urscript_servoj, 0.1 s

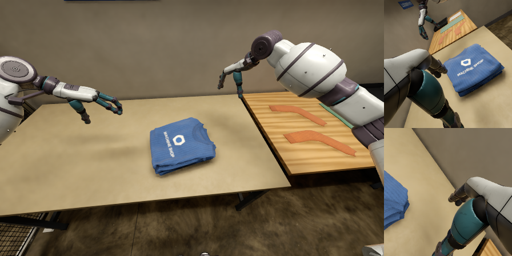R joints 86 52 -56 97 73 -75 7, 774 -264 293, -7 -5 -100, 85 52 -8, 119, tips 21 -14 152, 30 128 154, 5 130 154. L joints 57 62 -24 101 109 -82 -53, 631 350 287, 4 -17 -99, -20 97 -17, 119, tips 21 14 152, 30 -130 154, 6 -130 155. Torso joints 504. Base. Head -5 48. Camera 178 -7 672, 67 -6 -74, -9 -100 0
servoj([1.5040, 0.9087, -0.9716, 1.6925, 1.2735, -1.3047, 0.1303]) # right
rq_move(0) # right
set_thumb([0.021, -0.014, 0.152]) # right
set_index([0.030, 0.128, 0.154]) # right
set_middle([0.005, 0.130, 0.154]) # right
servoj([0.9999, 1.0858, -0.4158, 1.7599, 1.8974, -1.4239, -0.9180]) # left
rq_move(0) # left
set_thumb([0.021, 0.014, 0.152]) # left
set_index([0.030, -0.130, 0.154]) # left
set_middle([0.006, -0.130, 0.155]) # left
set_torso([0.504])
set_base([0.000, 0.000, 0.0000])
set_head([-0.0868, 0.8372])

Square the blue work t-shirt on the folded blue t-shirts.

halt
